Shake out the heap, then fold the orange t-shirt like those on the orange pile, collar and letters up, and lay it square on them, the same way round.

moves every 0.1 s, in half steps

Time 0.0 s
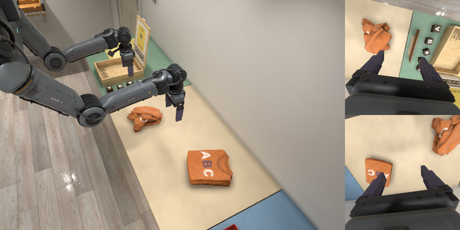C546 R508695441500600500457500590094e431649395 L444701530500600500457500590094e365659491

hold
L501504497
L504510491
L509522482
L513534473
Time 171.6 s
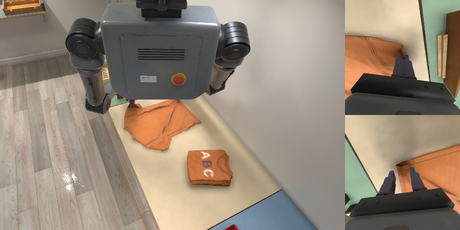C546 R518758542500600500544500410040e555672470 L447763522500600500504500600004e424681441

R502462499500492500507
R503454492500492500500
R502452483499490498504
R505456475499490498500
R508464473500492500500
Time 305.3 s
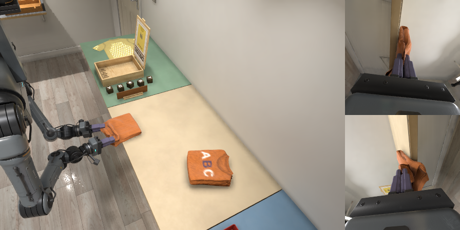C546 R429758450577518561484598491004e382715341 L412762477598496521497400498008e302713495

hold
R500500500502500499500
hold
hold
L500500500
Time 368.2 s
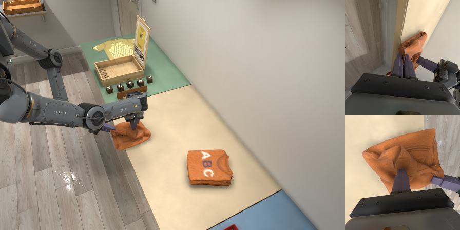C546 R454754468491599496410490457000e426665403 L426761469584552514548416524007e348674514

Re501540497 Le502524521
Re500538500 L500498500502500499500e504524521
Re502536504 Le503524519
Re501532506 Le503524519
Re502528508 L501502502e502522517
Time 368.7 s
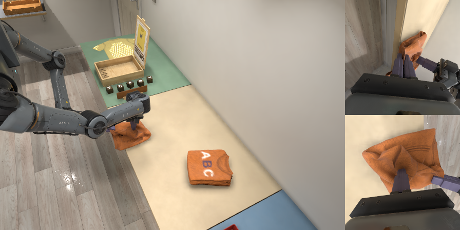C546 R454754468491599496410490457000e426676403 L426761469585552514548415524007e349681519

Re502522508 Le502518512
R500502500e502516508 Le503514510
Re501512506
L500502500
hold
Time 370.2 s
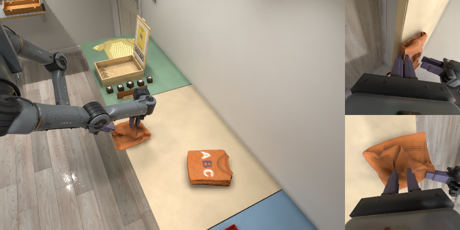C546 R455749468474596487414471458031e427674412 L426761469585551514548415523007e349685522

R501490502491500518500e528454515
R500492500492500515503
R500496500495500512500
R500498500497500506500
hold
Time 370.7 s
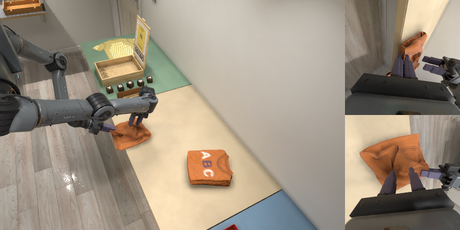C546 R455748468464591482418459460036e432664415 L427761469585551514548415523007e349685522

hold
hold
R502504499
R503506501
R503510501
R503516501
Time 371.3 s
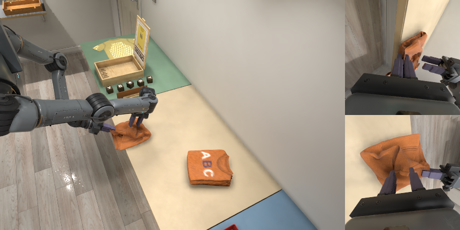C546 R455749468464591482418460460036e432665415 L427761469585551514548415523007e349685522

R502520499
R502520499
R502520499
R500520500
R497520499
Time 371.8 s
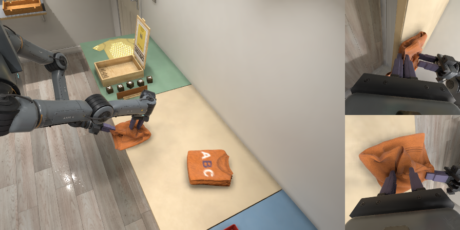C546 R455754467464591482418459460036e431666415 L427761469585551514548415523007e349685522

R496516500e489516497
R496512500e488520495
R497508499e491516496
Re495508498
hold
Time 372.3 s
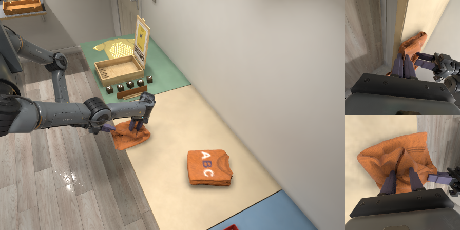C546 R455757467464592482418460460036e429670414 L426761469585551514548415523007e349685522

hold
R500500500500500500490
R500500500500500500490
R500500500500500500490
R500500500500500500497
R500500500500500500497
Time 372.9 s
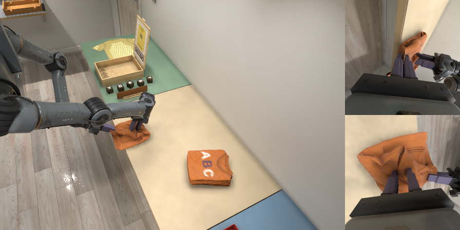C546 R455757467464592482418460460026e429670414 L426761469585551514548415523007e349685522

hold
hold
hold
R500500500500500500493
hold
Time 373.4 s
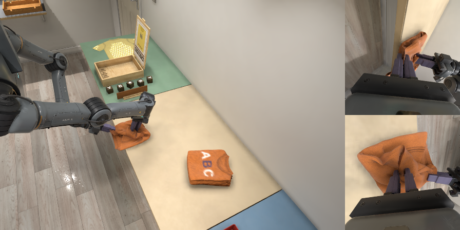C546 R455757467464592482418460460016e429670414 L426761469585551514548415523007e349685522

hold
hold
R499500498500500500494
hold
hold
hold
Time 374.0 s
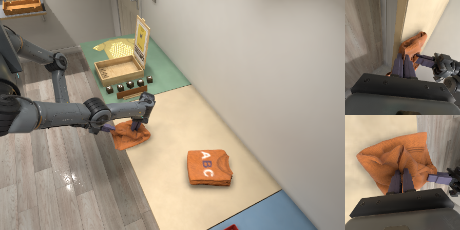C546 R455757467464592482418460460010e429670414 L426761469585551514548415523007e349685522

R500500500501500502497
hold
R500500500500500500503
hold
hold
R500500500500500500495
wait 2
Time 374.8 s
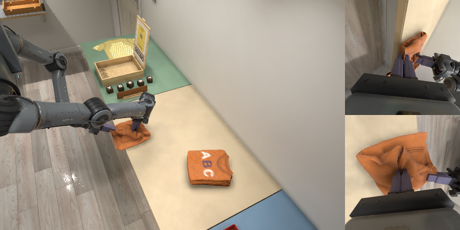C546 R455757467463591482418459460005e429670414 L426761469585551514548415523007e349685522

hold
hold
hold
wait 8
Re490512498
Re477530494
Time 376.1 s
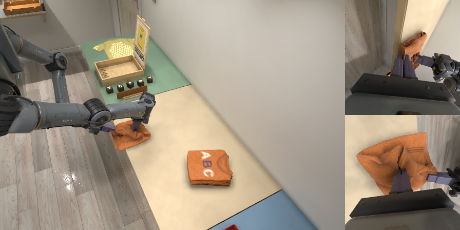C546 R455757467463591482418459460002e428671414 L427761469585551514548415523007e349685522

Re468538494
Re466534495
Re470528498
Re474522498
Re477518499
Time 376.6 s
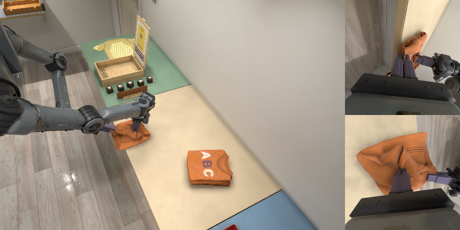C546 R455757467463591482418459460002e420679412 L426761469585551514548415523007e349685522

Re481514499
hold
Re488508502
hold
hold
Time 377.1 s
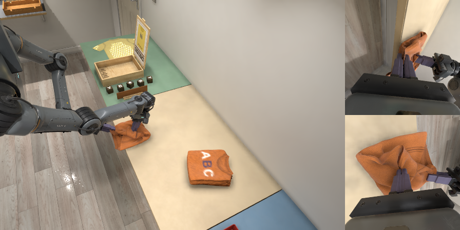C546 R454757467463591482418459460002e416682412 L426761469585551514548415523007e349685522

R500496500501498497500
R499492498504496495500
R498486496507490492500
R497478495510486488500
R497474495513482486500
